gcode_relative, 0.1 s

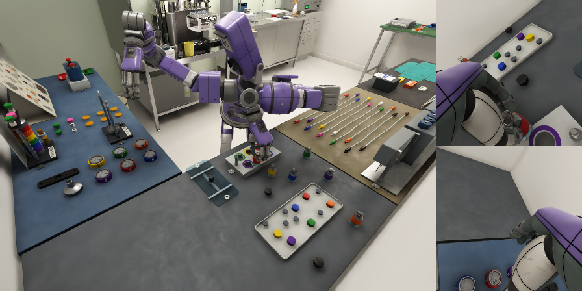R 402 -418 308, 0 0 -100, 100 0 0, 96, tips 15 -12 123, 21 106 124, 4 106 125, -13 107 122. L 499 27 88, 1 -1 -100, -82 -57 0, 22, tips 15 -29 124, 23 -65 125, 6 -66 125, -10 -42 56. Base. Camera 1146 -97 672, -77 -3 -64, -5 100 1

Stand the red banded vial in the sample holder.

T2 G91 G1 X-25.7 Y4.3 Z-0.3 A0.1 B-0.1 C4.6 S6.7
